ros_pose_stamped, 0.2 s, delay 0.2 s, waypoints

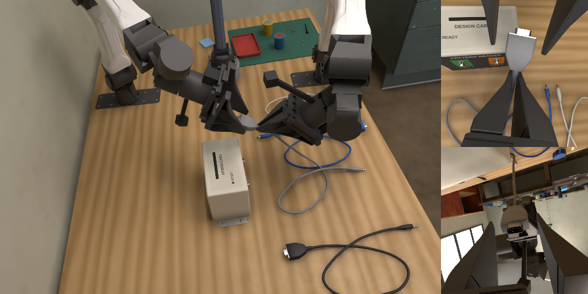R 370 34 166, 17 88 -45, -98 19 2, 54. L 376 76 149, -12 -69 -71, -98 18 -1, 8. Camera 906 24 709, -65 -5 -76, 4 99 -10
right_pose: {position: {x: 0.3701, y: 0.0341, z: 0.1661}, orientation: {x: -0.538, y: 0.661, z: 0.337, w: 0.400}}
right_gripper: {position: 0.0540}
left_pose: {position: {x: 0.3763, y: 0.0758, z: 0.1491}, orientation: {x: 0.588, y: -0.713, z: 0.248, w: 0.289}}
left_gripper: {position: 0.0075}

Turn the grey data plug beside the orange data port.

right_pose: {position: {x: 0.3707, y: 0.0343, z: 0.1665}, orientation: {x: -0.540, y: 0.660, z: 0.338, w: 0.398}}
left_pose: {position: {x: 0.3762, y: 0.0769, z: 0.1483}, orientation: {x: 0.590, y: -0.714, z: 0.245, w: 0.287}}
left_gripper: {position: 0.0000}
